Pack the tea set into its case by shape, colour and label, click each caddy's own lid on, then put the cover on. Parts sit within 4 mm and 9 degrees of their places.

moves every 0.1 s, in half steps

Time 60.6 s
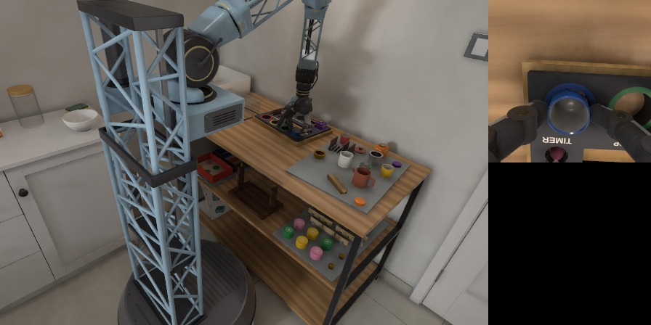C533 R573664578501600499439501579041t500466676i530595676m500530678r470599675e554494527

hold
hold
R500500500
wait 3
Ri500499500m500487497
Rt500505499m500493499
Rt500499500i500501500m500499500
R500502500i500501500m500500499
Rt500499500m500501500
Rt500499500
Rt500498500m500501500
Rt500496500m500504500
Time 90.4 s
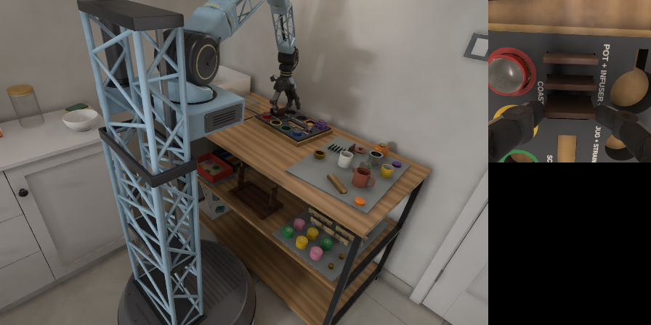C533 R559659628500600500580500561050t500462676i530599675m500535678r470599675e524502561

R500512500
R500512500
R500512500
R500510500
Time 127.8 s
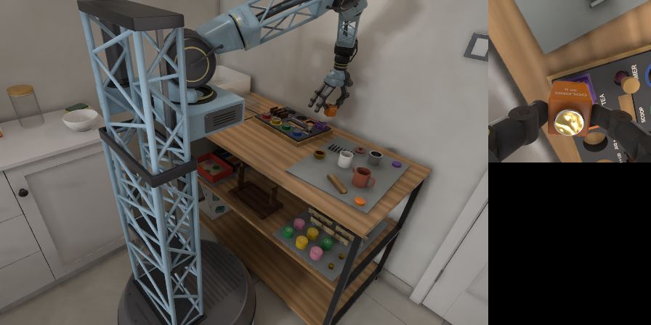C533 R612637598500600500406500465038t500468675i530595676m500529678r470598675e573508507

R417540587500448500500
R437566567500456500500
R461578540502470501500
R482570518
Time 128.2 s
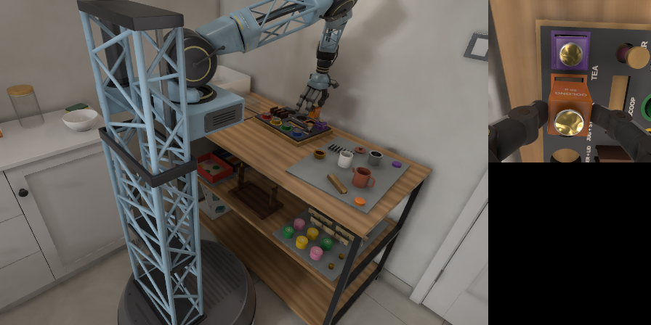C533 R598649612499600499422499438038t500468675i530595676m500529678r470598675e572518518

R495544506
R500520500501500498500
hold
hold
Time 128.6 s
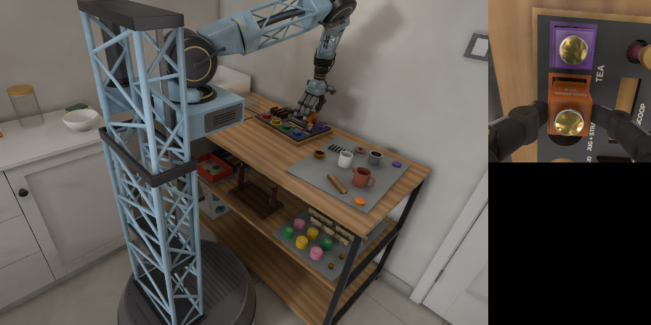C533 R597655613500600500423500437038t500468675i530595676m500529678r470598676e572521520

hold
hold
R500502500
R500506503497500500500
R500510503496500499500
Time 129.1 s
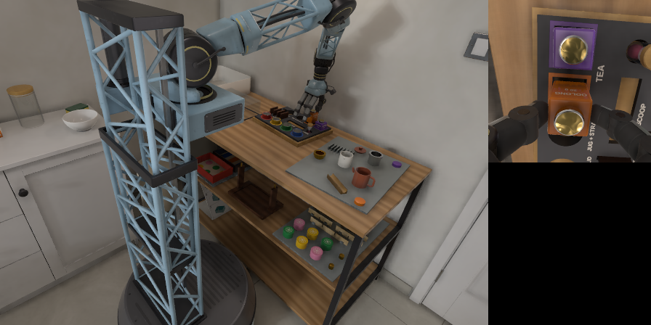C533 R598655613500600500423500437038t500468675i530595676m500529678r470598676e572522520

R500512503
R499512502
R500512500
R500512500
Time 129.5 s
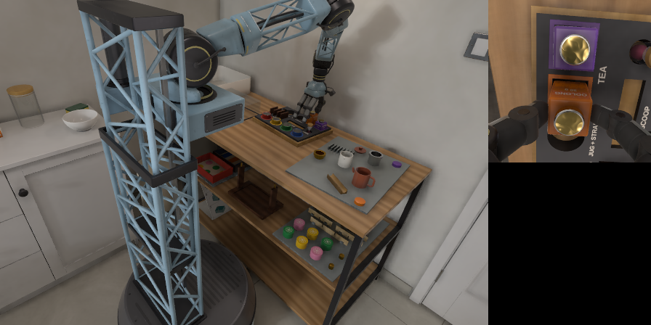C533 R598658613500600498423499437038t500468675i530595676m500529678r470598676e572524522

R501512498
R501510498
R501512498
R500512500
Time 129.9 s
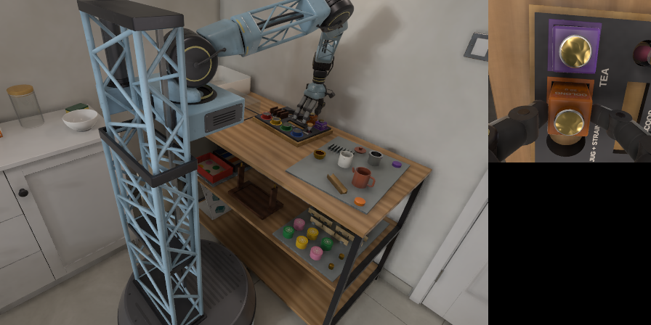C533 R598660613500600498423499437038t500468675i530595676m500529678r470598676e572525523

R500512500
R500512500
R498512499
R498510499
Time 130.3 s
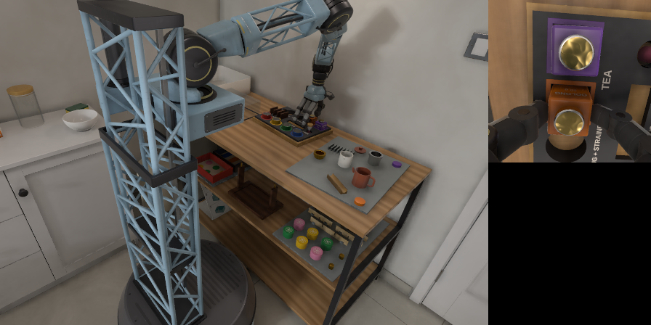C533 R598663613500600498423499437038t500468675i530595676m500529677r470598676e572527523

R500500500
hold
hold
hold
hold
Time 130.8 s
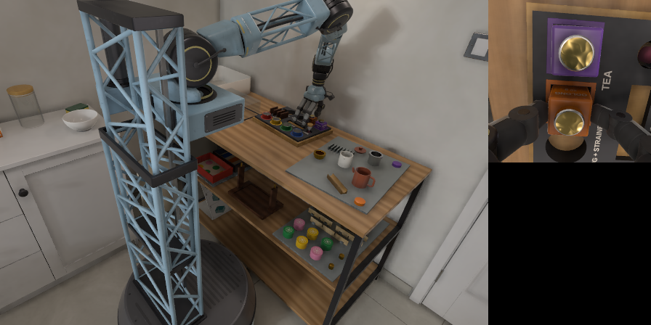C533 R598663613500600498423499437039t500467676i530595676m500530678r470597676e572527523

hold
Rt500513497m500481494r500499500
Rt500506499m500491498
Rt500499500m500500501r500501500
Rm500501500r500501500
hold
R500500500t500499500m500500499
Rt500499500m500501500
Rt500495500i500504498m500506500r500503498
Rt500489500i500515492m500511500r500514492
Rt500488500i500520489m500512500r500520487
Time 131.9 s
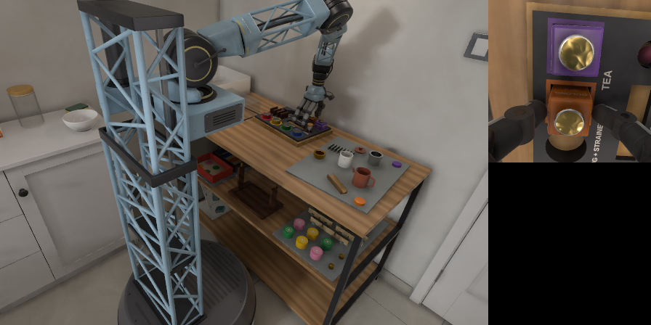C533 R598663613500600498423499437052t500462676i530600674m500537678r470602673e572527523

Ri500519488r500519487
Ri500514490
Ri500510492r500508493
R498484499
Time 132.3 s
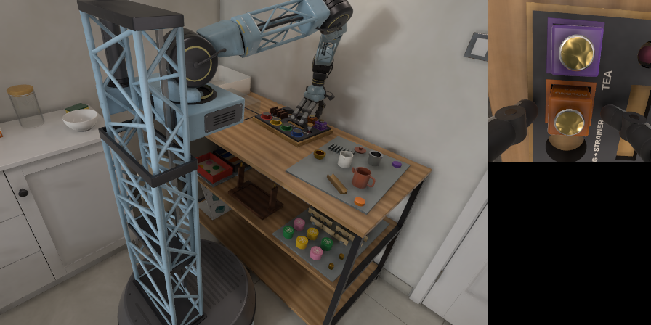C533 R598663613500600498423499437068t500453676i530621660m500544678r470621660e572527523

R498458499r500503497
R502428486500506500500i500502498r500505496
R508408462500514500500r500503497
R516422429499520502500r500504497
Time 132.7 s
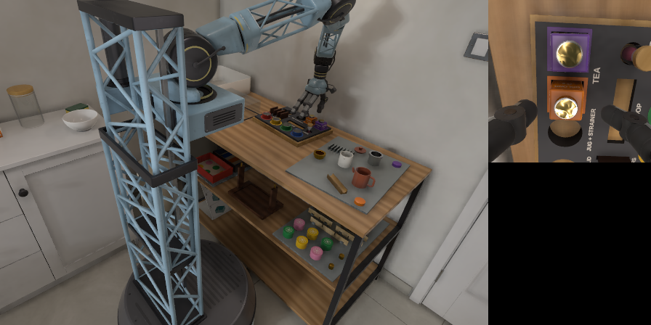C533 R598651610501600498420500440068t500453676i530624657m500544678r470623658e571517519

R522454395500524503500
R525488372500526503500r500501499
R528500363500528500500e514452407
R526500365500528500500r500501499
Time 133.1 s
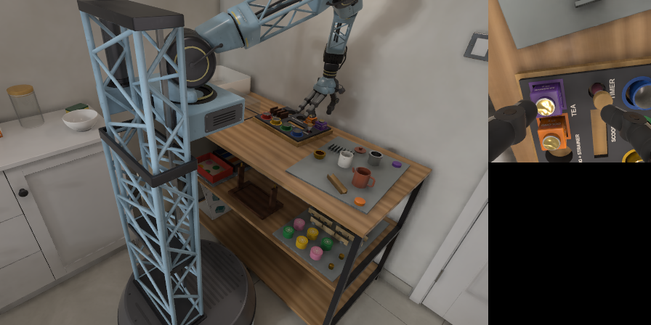C533 R603645587500600499411500455068t500453676i530625657m500544678r470623659e573504502

R526500367499530502500
R528500366499532502500
R526500367499532502500
R528500366500532500500
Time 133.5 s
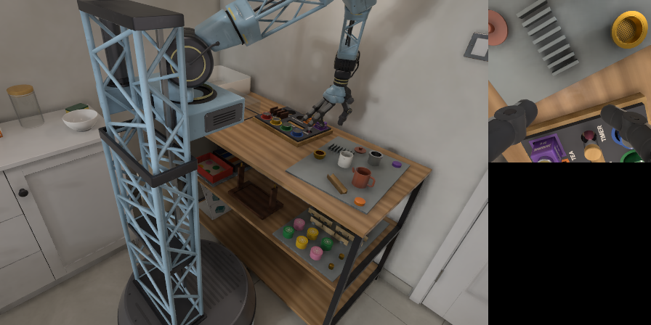C533 R609645561500600499403500475068t500453676i530625657m500544678r470623658e573496486

R526500365500532500500
R528500366500532500500
R526500367500532500500
R526500367500530500500
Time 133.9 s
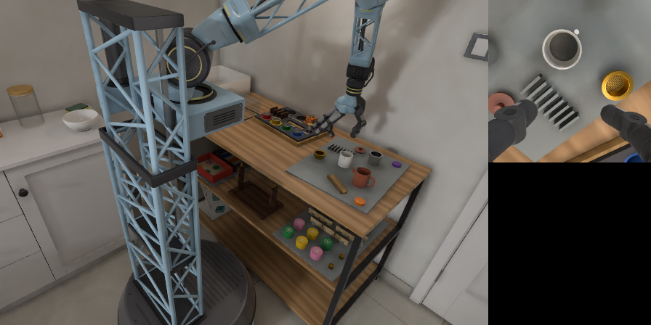C533 R615645534500600500400500497068t500453676i530625657m500544678r470623658e572489471

R525500366500530500500
R526498367500528500500
R526500365499526502500e488494416
R526504375500524500500
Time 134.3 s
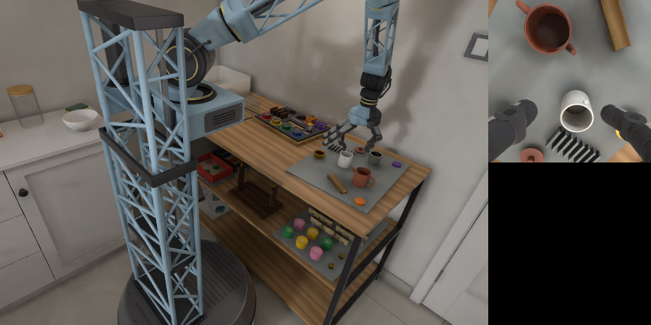C533 R620645508500600500401500517068t500453676i530625657m500544678r470623658e570486455

R522512385500520500500
R516522416500514500500
R509534450499508502500
R504532480500504500500
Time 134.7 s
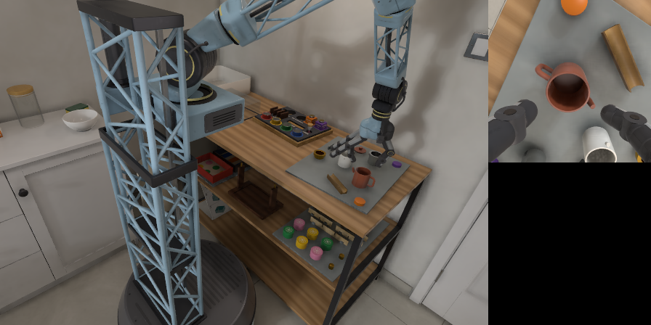C533 R624649490500600500404500528068t500453676i530625657m500544678r470623658e570489445

R501518496
R500502500
hold
hold
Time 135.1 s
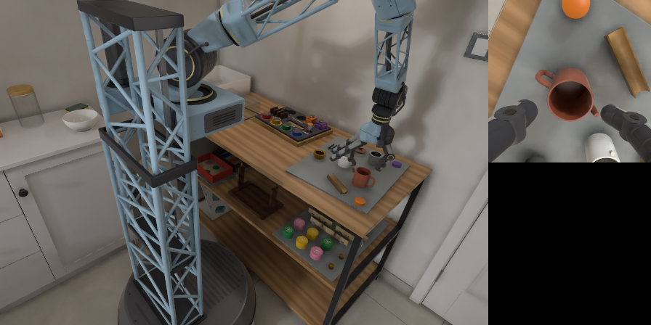C533 R624651489500600501404500528068t500453676i530625657m500544678r470623658e570490444

R497520500
R496538499
R497548497
R501540498
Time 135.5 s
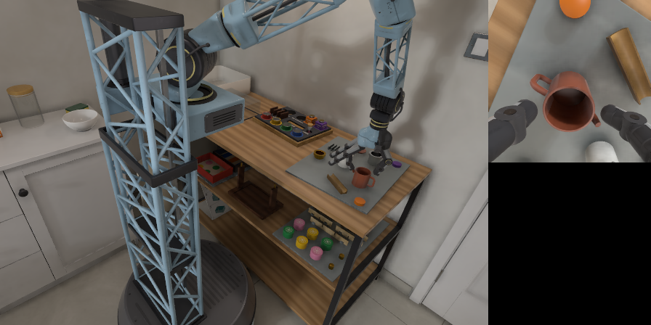C533 R624657489500600500404500528068t500453676i530625657m500544678r470623658e573494446

R500522500
hold
R500500500
hold
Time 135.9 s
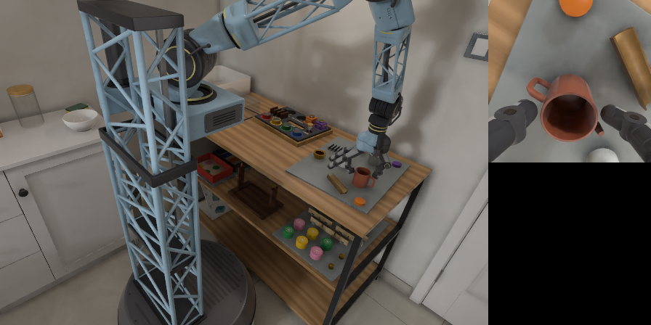C533 R624660489500600501404500528068t500453676i530625657m500544678r470623658e574496446

hold
Rt500503500m500497500
Rt500507500m500493500
Rt500510500m500495500
Rt500505500m500495500
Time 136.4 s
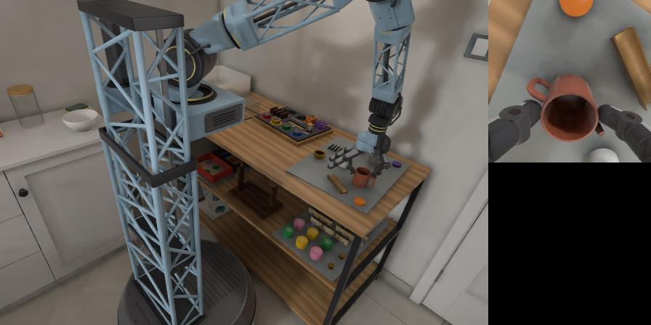C533 R624660489500600501404500528057t500459676i530625657m500540678r470623658e574496447

Rt500500501m500495500
Rt500503499i500499501m500494499r500501499
Rt500511498i500494505m500483497r500498502
Rt500519495i500493506m500474492r500494505
R499484502t500520495i500492506m500472491r500491507
R497456503t500521495i500492506m500470491r500491507
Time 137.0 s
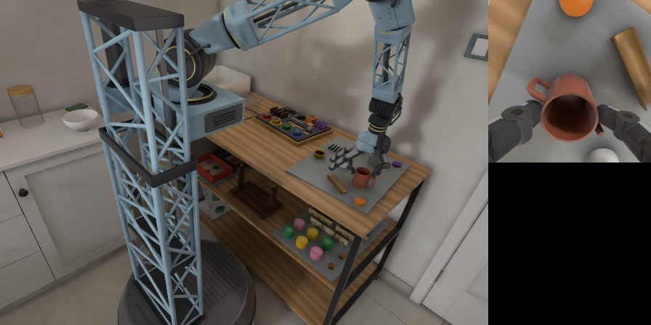C533 R624660489500600501404500528053t500461675i530618662m500537678r470618663e574495446

R497422510500506500500i500492506r500492506
R493394523500518500500i500492505r500492505
R488386545500534500500i500492505r500493504
R481392565499552502500i500492505r500494503
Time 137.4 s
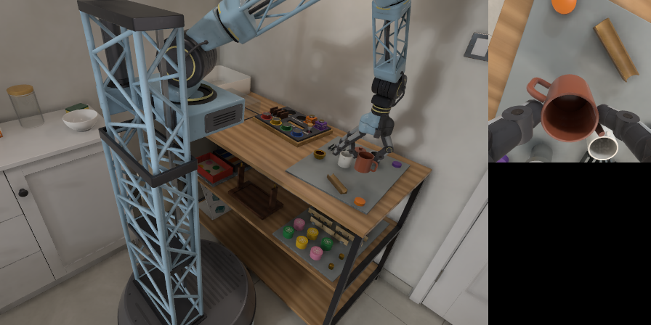C533 R623641493501600501408501539053t500461675i530608669m500537678r470607670e566482448

R474414586500564503500i500492505r500493504
R471432602500568503500i500492505r500493504
R467454609500568503500i500493504r500493503
R465468615500568500500
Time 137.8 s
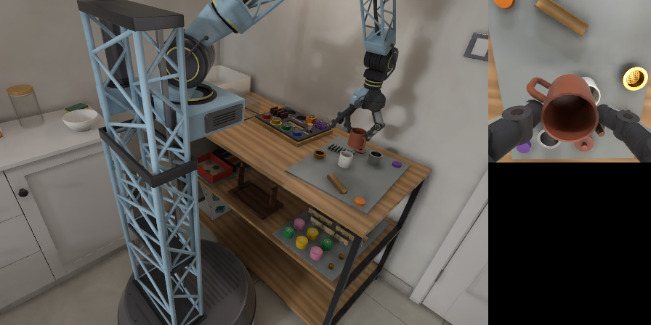C533 R617627512500600500435500576053t500461675i530599675m500537678r470599675e558471464

R464484619500568500500i500498501r500497501
R464492622500568500500r500498501
R464498622500568503500
R464498619502566501500
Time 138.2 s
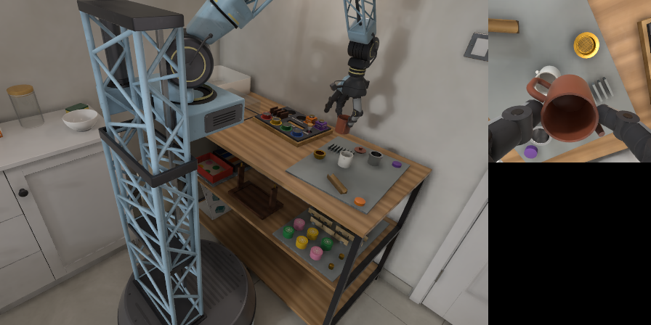C533 R609625535500600500478500597053t500461675i530597676m500537678r470595676e553468485

R462498618500566500500
R464498619500568500500e473506596
R464498622500568500500e473510593
R464500619502568501500
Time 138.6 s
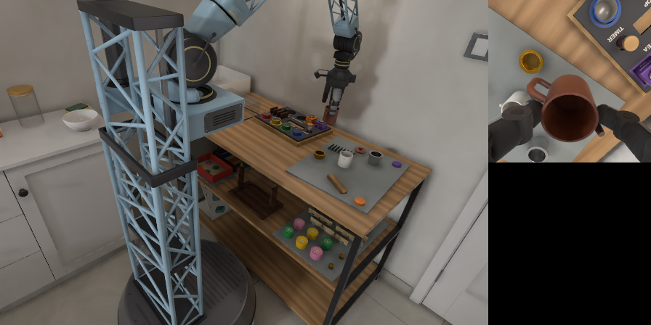C533 R602625559500600500525500597053t500461675i530597676m500537678r470595676e547470504

R462500618502568501500
R461500619500568500500
R463498621500568500500
R463498621501568498500
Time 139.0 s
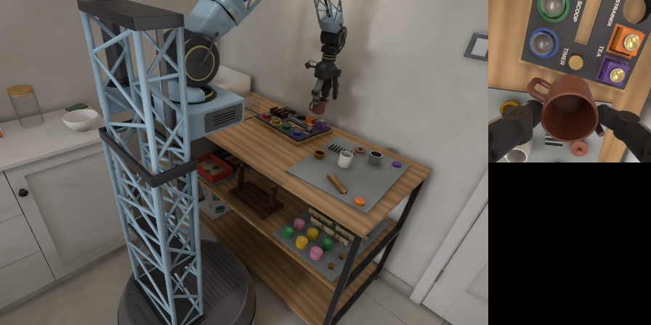C533 R594625583500600500566501575053t500461675i530597676m500537678r470595676e540473523

R464500619501568498500
R463500621500566500500
R463502621502568501500
R464502619503568500500
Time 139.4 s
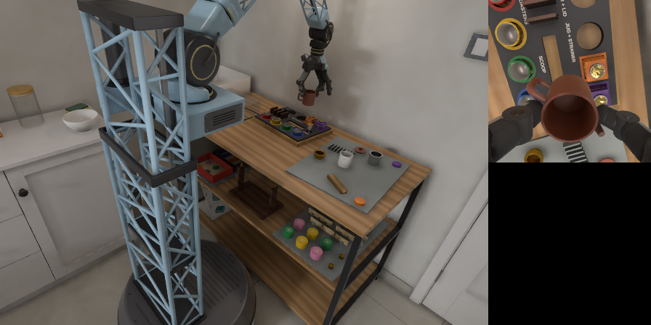C533 R586625607499600499593501536053t500461675i530597676m500537678r470595676e530480541

R464510616501568498500
R464520616500568500500
R465540612500568500500
R470560600501568498500
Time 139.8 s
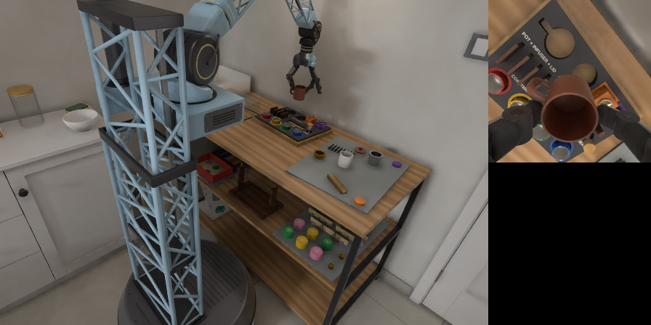C533 R579629630499600499599500489053t500461675i530597676m500537678r470595676e521492557

R474578583501554498500
R481592560503532500500
R490590536503514500500
R497574513
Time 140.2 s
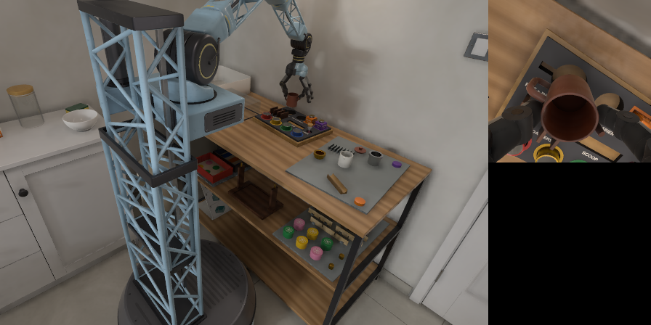C533 R574646643500600499593500463053t500461675i530597676m500537678r470595676e518510568

R499546504
R500522500
hold
hold
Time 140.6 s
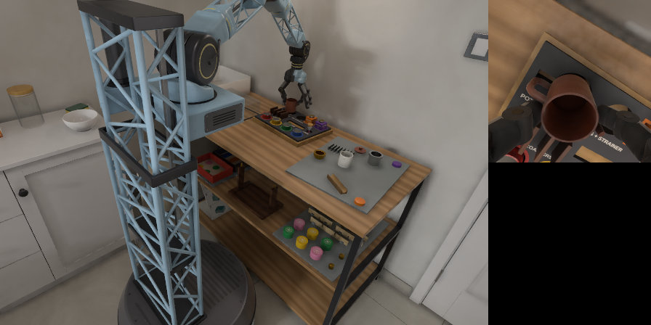C533 R574653644500600500593500462053t500461675i530597676m500537678r470595676e519514570

hold
hold
hold
R500502497497498500500
R501508496494498500500
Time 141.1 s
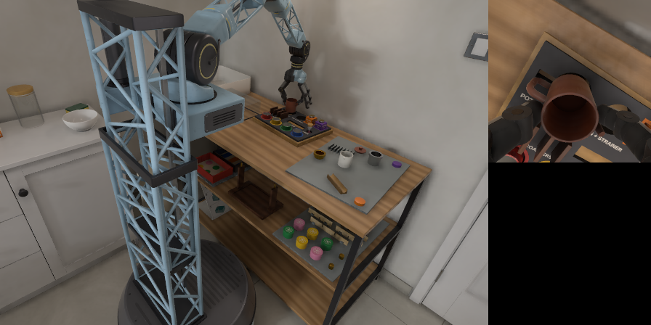C533 R574653644500600500593500463053t500461675i530597676m500537678r470595676e519514570

R501512498
R500512500
R500510500500498500500
R500512497
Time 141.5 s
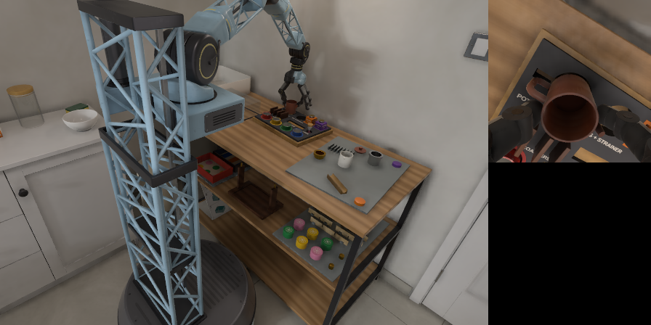C533 R574655643500600498593499464053t500461675i530597676m500537678r470595676e519517571

R500512500
R500512500
R500510500
R500510500
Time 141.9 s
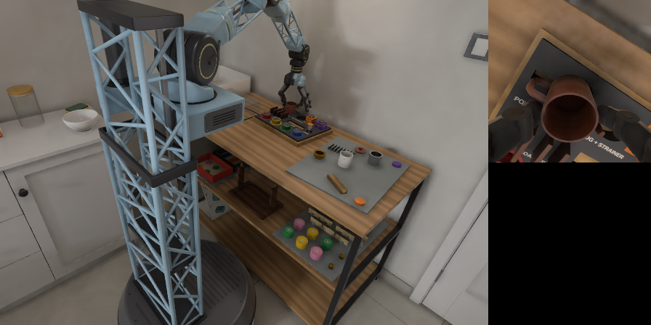C533 R574658643500600498593499464053t500461675i530597676m500537678r470595676e519519571

R500510500
R500512500
R500512497
R500512497
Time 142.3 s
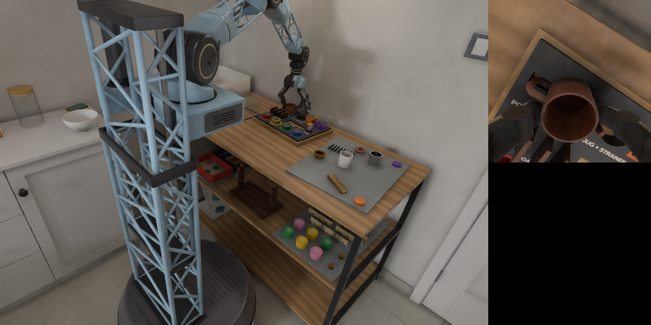C533 R574660643500600498593499464053t500461675i530597676m500537678r470595676e519521572

hold
R500502500
R500500500
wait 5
Rt500511498m500483497
Rt500501500m500498500
Rt500499500m500501500
R500500500
Rt500499500
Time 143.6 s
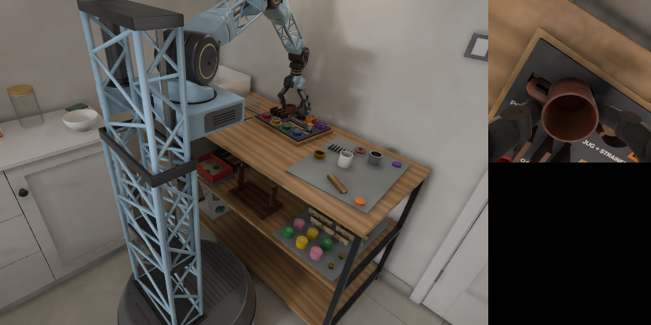C533 R574661643500600498593499464057t500459676i530597676m500539678r470595676e520521572

Rt500499500m500500499
Rt500496500m500504500
Rt500494500i500513492m500505500r500514492
Rt500495500i500517490r500517491
Rt500497500i500516490r500517490
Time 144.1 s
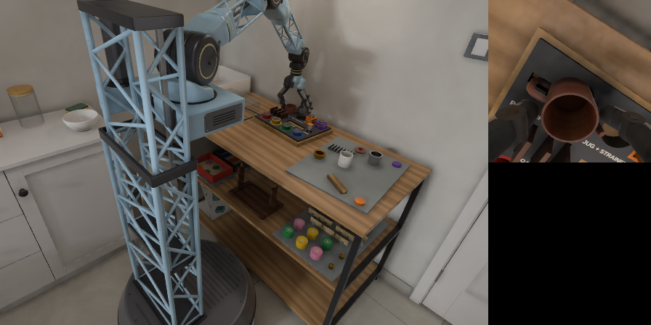C533 R574661643500600498593499464066t500454676i530610668m500544678r470609669e520521572

R500488500t500499500i500516489r500515490
R500464500i500511491r500513490
R508438488i500508493
R523420464i500504496
